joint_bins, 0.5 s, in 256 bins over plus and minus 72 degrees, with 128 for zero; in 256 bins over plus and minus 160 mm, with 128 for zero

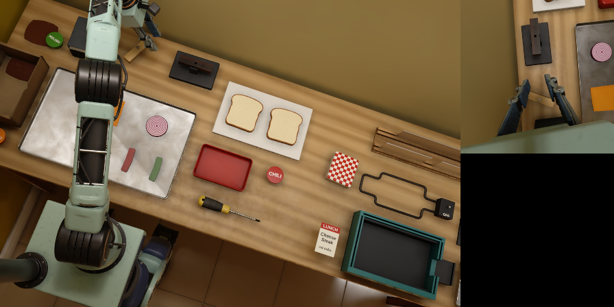R joints -8 55 14 58 -32 76 -73, 660 74 123, 2 -34 -94, -99 -16 4, 40. Torso joints 390. Base. Camera 42 -223 1327, 27 -3 -96, 29 -95 11

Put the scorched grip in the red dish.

112 138 106 129 104 137 152 74 128 128 128 128
